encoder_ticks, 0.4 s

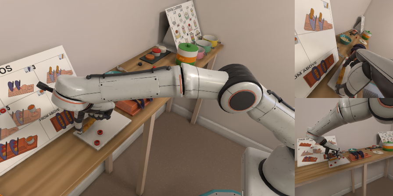R joints -20 52 50 -71 104 90, 792 109 908, 19 -2 -98, -6 -100 1, 50, tips 21 18 177, 22 117 178, 9 62 93, -14 58 83, -30 58 75. Torso joints 437. Base. Camera 425 603 1491, 23 -76 -60, -93 -35 9
1819,2642,2621,1245,3229,3074,50,21,18,177,22,117,178,9,62,93,-14,58,83,-30,58,75,437,0,0,2048

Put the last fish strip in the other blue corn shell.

1892,2569,2673,1294,3084,2964,36,22,26,176,22,108,178,9,64,89,-14,60,80,-30,59,72,437,0,0,2048
